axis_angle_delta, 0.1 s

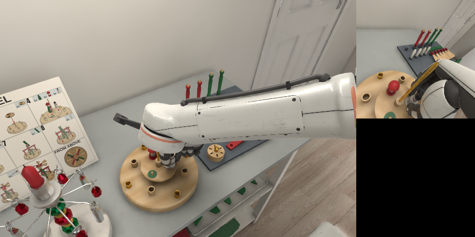R 547 205 90, 7 13 -99, 50 -86 -8, 16, tips 22 47 176, 34 83 178, 8 84 178, -15 60 79, -32 59 72. Base. Camera 188 417 644, 61 -40 -68, -55 -84 1

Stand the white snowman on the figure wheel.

position: 0.0 0.0 -0.3; gripper: 0.1; thumb: 0.0 0.8 -0.2; index: -0.1 -0.3 -0.1; middle: 0.1 -0.4 -0.1; ring: 0.0 0.0 0.0; little: 0.1 0.0 0.1
base: 0.0 0.0 0.0
